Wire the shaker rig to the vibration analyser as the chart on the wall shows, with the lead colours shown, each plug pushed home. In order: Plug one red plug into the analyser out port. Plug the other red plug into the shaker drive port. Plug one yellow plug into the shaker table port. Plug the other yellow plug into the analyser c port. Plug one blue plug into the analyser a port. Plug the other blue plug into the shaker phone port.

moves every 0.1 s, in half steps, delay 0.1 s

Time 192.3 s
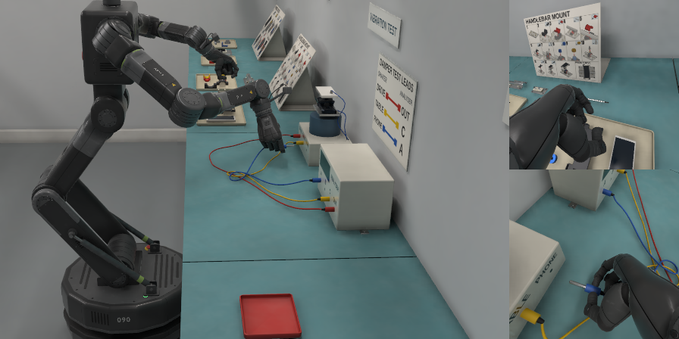C522 R531698779534588535510533406002t519534606i520557608m507545563r490543556l478542551e453648735 L480669906525593472426500433014t517474606i517432608m506457574r490460566l479461559e390624955

R517508500501510502500t502513494i503487492
Rt501509496i502490495m500500499r500500499
Rt501507497i502492496
hold
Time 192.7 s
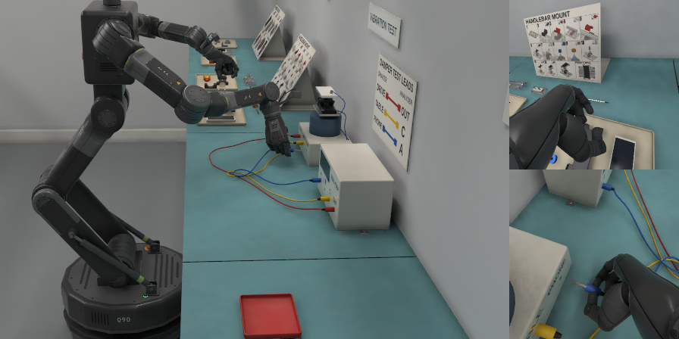C522 R536701780535588532501534406001t519534606i518557608m507545563r490543556l478542551e456648741 L481669906525593472426500433014t517474606i517432608m506457574r490460566l479461559e390624955

hold
hold
hold
R499498496
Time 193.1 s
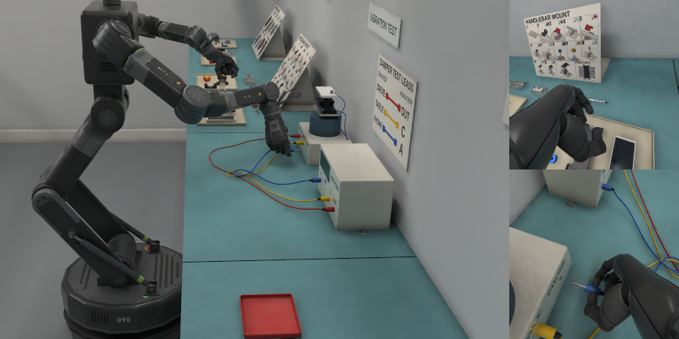C522 R536701779535588532502534406002t519534606i520557608m507545562r490543556l478542551e456648741 L481669906525593472426500433014t517474606i517432608m506457574r490460566l479461559e390624955

hold
hold
R498498497
hold
hold
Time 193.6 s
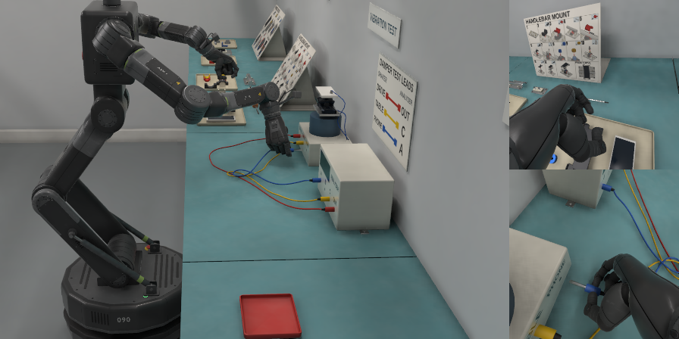C522 R536701779535588532502534406002t519534606i520557608m507545562r490543556l478542551e456648741 L481669906525593472426500433014t517474606i517432608m506457574r490460566l479461559e390624955

R507496500500498500500
R516496501500496500500
R520496503
R518498501502498499500
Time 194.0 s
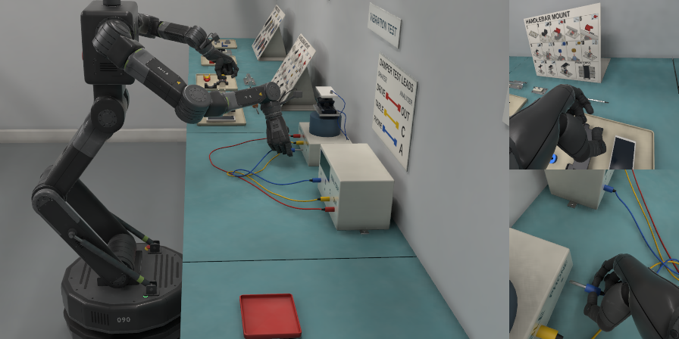C522 R538701779535588533503534406002t519534606i520557608m507545562r490543556l478542551e457647741 L480669906525593472426500433014t517474606i517432608m506457574r490460566l479461559e390624955

R517498500i501491495m500500501
R514498499
R507498500499500498500
R502498499
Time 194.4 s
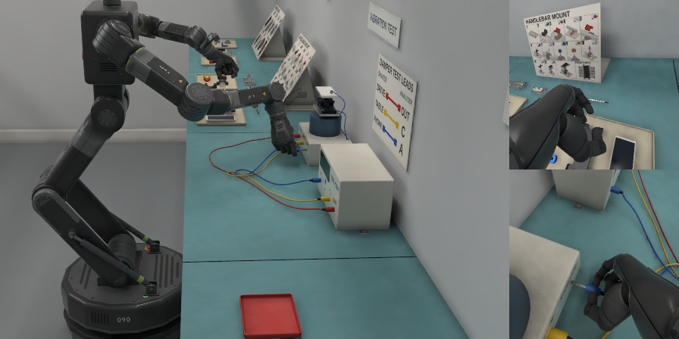C522 R541701780535588534504535406002t519534606i520557608m507545563r490543556l478542551e458646744 L481669906525593472426500433014t517474606i517432608m506457574r490460566l479461559e390624955

hold
hold
R500498500
R502496503
R505496504
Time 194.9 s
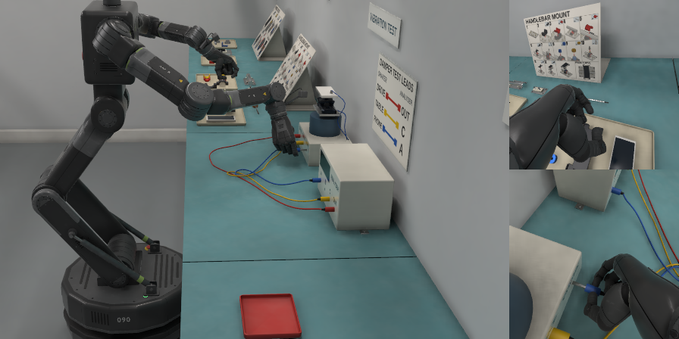C522 R542701780535588533504534406002t519534606i520557608m507545563r490543556l478542551e458646745 L481669906525593472426500433014t517474606i517432608m506457574r490460566l479461559e390624955

R508496504
R512496503
R515494504i501490494
R518494504t501510496i501488493
